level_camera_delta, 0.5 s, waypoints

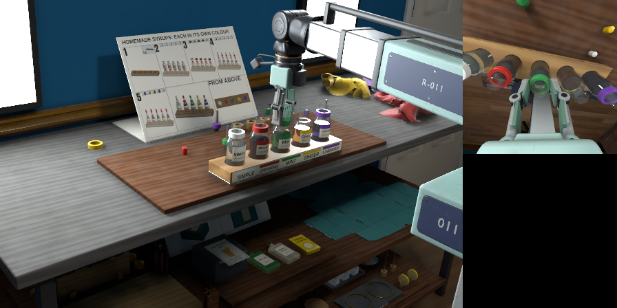R 152 453 1318, 0 100 0, 61 0 79, 37. Base. Camera 588, 2 39 92, 100 -5 0

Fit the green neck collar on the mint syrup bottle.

R500509500500500500491
